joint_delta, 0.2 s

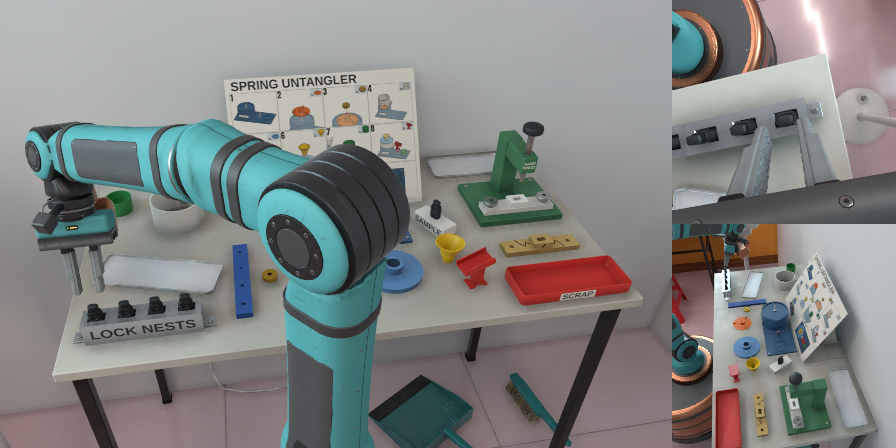R joints -29 -8 115 13 89 40, 420 261 107, -35 7 -93, 22 98 -1, 25. Base. Camera -397 156 771, 74 -31 -60, -38 -93 0

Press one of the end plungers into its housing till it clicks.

R438445539394379576500 B500500500
